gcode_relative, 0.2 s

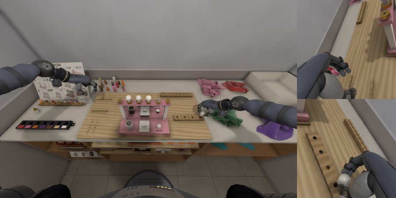R 511 -370 888, 0 0 -100, 82 57 -1, 23, tips 16 28 124, 23 66 125, 7 66 125, -9 40 61, -21 39 55. L 563 357 1034, 1 0 -100, -64 77 0, 35, tips 16 -22 124, 23 -72 125, 6 -72 125, -10 -40 66, -21 -39 59. Base. Head 0 48. Camera 129 0 1454, 67 0 -74, 0 -100 0

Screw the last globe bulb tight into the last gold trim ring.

T1 G91 G1 X-1.7 Y22.6 Z45.4 A0.2 B-0.1 C16.2 S7.5
T1 M100 (ring) -0.4 0.4 -1.5
T1 M100 (little) -0.3 -0.1 -1.3
T2 G91 G1 X0.0 Y0.0 Z0.0 A0.0 B0.0 C0.0 S35.2
